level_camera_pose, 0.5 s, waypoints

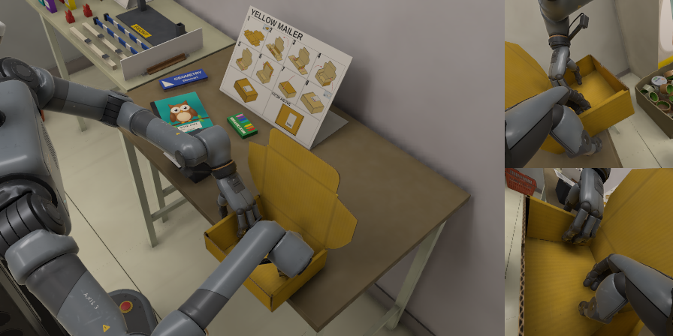R 72 995 637, 3 100 0, 6 0 100, 28, tips 15 24 123, 25 66 124, 6 70 124, -15 71 121. L -49 981 746, -8 99 -11, -71 2 70, 47, tips 17 -15 123, 26 -79 125, 6 -79 125, -15 -79 121. Base. Camera 1833, 0 72 69, 100 0 0
R518749409503600500506500600028t500500500i500500500m500500500r500500500 L488745436492599489429502570047t500500500i500500500m500500500r500500500 B500500500

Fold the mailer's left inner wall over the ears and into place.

R518753409501600500506500600027t502503500i500503501 L488746437491599488429502570039t500494501i500502500m500501500r500501500
